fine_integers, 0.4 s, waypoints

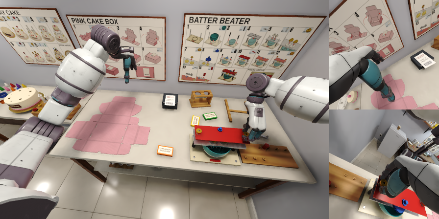R 504 -359 196, 1 0 -100, -100 7 -1, 21, tips 21 36 153, 34 79 154, 9 77 154. L 742 286 348, 0 0 -100, -100 0 0, 119, tips 21 13 152, 30 -130 154, 6 -130 154. Base. Camera 105 9 749, 68 8 -73, 12 -99 0
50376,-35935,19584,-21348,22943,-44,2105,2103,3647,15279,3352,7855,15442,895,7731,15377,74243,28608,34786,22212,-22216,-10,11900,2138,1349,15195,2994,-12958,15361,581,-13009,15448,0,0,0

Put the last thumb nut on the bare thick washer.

50326,-35926,19644,-18302,25478,-59,519,2196,4644,15046,3264,7362,15312,817,7406,15245,74278,28665,34792,22214,-22214,0,11900,2134,1347,15195,2996,-12955,15362,581,-13005,15450,4,5,0
